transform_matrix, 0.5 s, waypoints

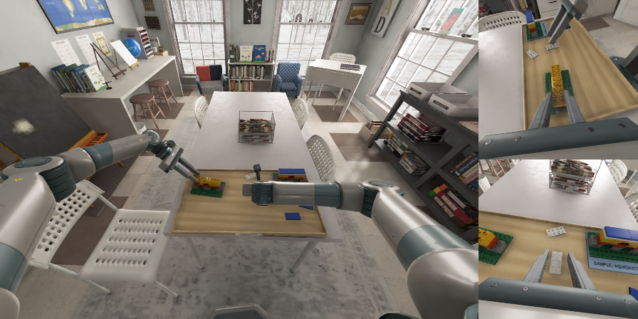R 635 -132 60, 66 -7 -74, -11 -99 0, 48. L 701 151 89, -15 -63 -76, -97 24 0, 30. Base. Camera 139 -7 712, 73 -7 -68, -9 -100 0
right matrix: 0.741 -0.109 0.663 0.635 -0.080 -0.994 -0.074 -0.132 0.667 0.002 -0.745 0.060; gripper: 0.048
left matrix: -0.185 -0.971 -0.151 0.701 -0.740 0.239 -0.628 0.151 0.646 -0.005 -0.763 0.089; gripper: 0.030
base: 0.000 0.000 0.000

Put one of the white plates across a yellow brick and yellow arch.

right matrix: 0.742 -0.108 0.661 0.635 -0.080 -0.994 -0.073 -0.130 0.665 0.002 -0.747 0.060; gripper: 0.047
left matrix: -0.183 -0.972 -0.148 0.701 -0.741 0.235 -0.629 0.152 0.646 -0.005 -0.763 0.088; gripper: 0.000
base: 0.001 0.000 0.001
